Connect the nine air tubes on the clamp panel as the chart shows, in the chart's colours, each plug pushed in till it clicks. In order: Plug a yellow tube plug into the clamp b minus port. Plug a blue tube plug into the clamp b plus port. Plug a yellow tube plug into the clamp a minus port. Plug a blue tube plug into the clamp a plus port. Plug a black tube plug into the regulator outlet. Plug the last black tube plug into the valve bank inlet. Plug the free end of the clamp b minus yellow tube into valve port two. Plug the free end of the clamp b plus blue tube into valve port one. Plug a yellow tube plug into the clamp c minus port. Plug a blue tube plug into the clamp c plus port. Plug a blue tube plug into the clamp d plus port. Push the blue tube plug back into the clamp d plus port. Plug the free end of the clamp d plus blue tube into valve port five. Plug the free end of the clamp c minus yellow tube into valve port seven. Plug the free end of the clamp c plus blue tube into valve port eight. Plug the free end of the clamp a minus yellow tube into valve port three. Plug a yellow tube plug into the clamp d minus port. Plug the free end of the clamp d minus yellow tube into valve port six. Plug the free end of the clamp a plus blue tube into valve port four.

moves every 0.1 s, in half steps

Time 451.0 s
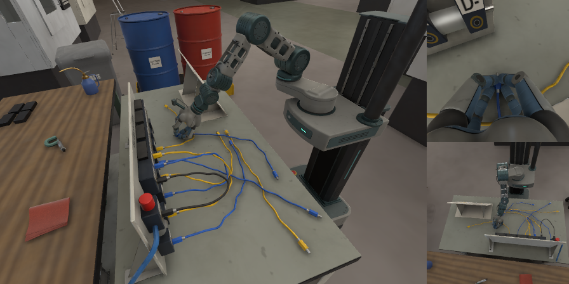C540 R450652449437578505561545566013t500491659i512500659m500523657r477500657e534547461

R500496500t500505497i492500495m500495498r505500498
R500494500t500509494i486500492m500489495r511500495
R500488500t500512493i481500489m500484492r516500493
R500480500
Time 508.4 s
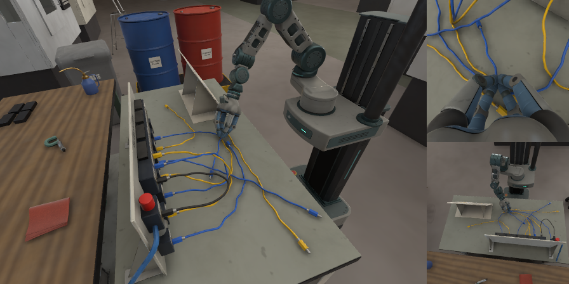C540 R502646438467578446468544584000t500492660i510500660m500511660r489500660e559536486

R494498550
R496498550500498500500
R496498550500498498500
R494498550
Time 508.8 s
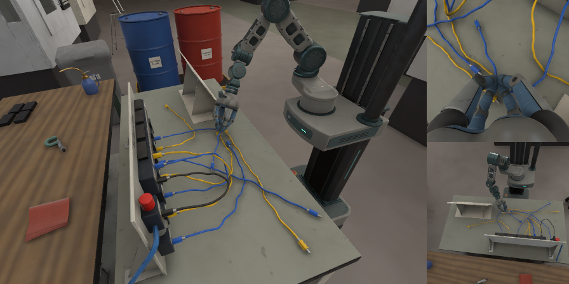C540 R501645448468578446467544583000t500492660i510500660m500511660r489500660e560537493

R493498543500498500500
R496500528
hold
hold
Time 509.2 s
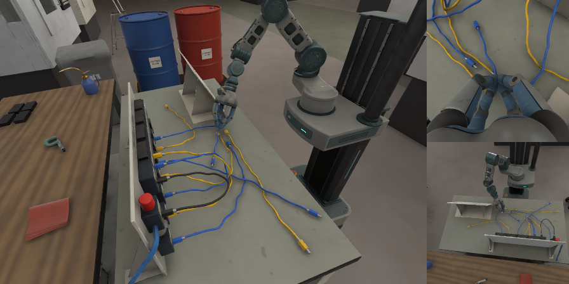C540 R500645453469578446466544583000t500492660i510500660m500510660r489500660e560537497

hold
hold
hold
hold
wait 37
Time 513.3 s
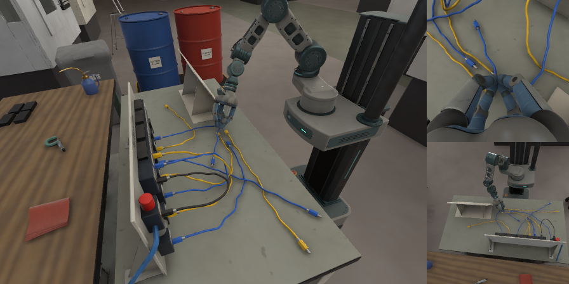C540 R500645453469578446466544583000t500492660i510500660m500510660r489500660e560537496

hold
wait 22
R501470496500496500500
R504442493500492500500
R506426489500490500500
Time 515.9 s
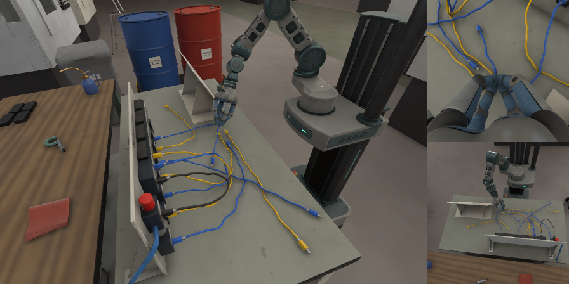C540 R501640453470578445464544582000t500492660i510500660m500510660r489500660e563534496

R507424487500488500500
R505424487500488500500
R505424487498486500500e531482500
R508432483498480498500e522490501
